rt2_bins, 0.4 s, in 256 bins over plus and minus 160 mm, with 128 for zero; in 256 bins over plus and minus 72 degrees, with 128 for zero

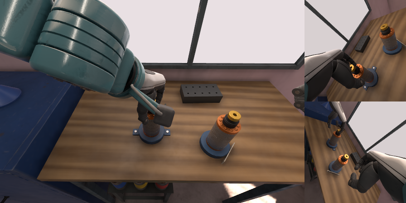R 333 -285 1075, 0 0 -100, 87 50 0, 5, tips 18 33 106, 18 62 107, 6 43 74. L 400 6 1016, 1 0 -100, -90 43 -1, 32, tips 15 -16 124, 16 -82 126, 6 -43 74. Base. Head 1 46. Camera 190 0 1267, 69 1 -72, 2 -100 0

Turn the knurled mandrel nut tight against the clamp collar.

0 128 128 128 128 128 128 242 128 128 128 128 128 128 128 128 128 133 148 128 128 128 132 182 128 128 128 128 130 128 128 128 128 128 128 128 128 128
